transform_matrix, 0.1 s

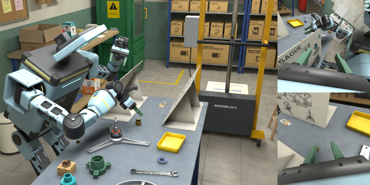R 535 99 109, 45 47 -76, 72 -69 0, 46. L 281 315 301, 28 -85 -45, -86 -43 28, 77. Base. Camera 1242 -1359 847, -41 84 -36, 90 44 0
right matrix: 0.522 0.722 0.454 0.535 0.548 -0.692 0.470 0.099 0.653 0.004 -0.757 0.109; gripper: 0.046
left matrix: 0.429 -0.860 0.275 0.281 -0.312 -0.427 -0.848 0.315 0.848 0.278 -0.452 0.301; gripper: 0.077
base: 0.000 0.000 0.000

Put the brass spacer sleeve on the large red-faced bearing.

right matrix: 0.495 0.749 0.441 0.512 0.565 -0.663 0.491 0.136 0.660 0.006 -0.751 0.095
left matrix: 0.429 -0.860 0.276 0.281 -0.312 -0.427 -0.849 0.315 0.848 0.278 -0.451 0.301
